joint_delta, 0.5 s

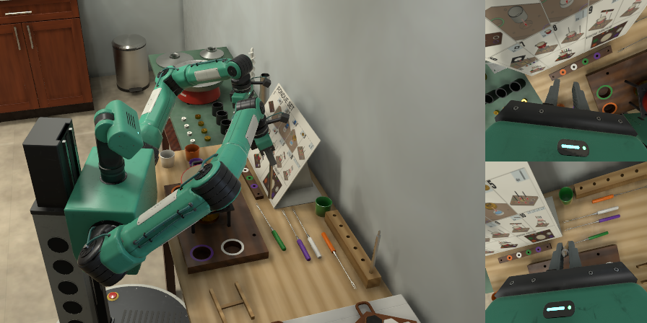R joints 130 -1 -96 83 -70 81 -111, 528 161 238, 36 9 -93, 24 -97 0, 11. L joints 150 77 -116 112 112 -108 21, 435 443 217, 13 -4 -99, -26 -97 0, 26. Torso joints 389. Base. Camera 478 -1348 1309, -2 81 -58, 100 4 2

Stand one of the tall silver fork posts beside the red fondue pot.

R535404549501523504579489 L500500500500500501500500 B500500500
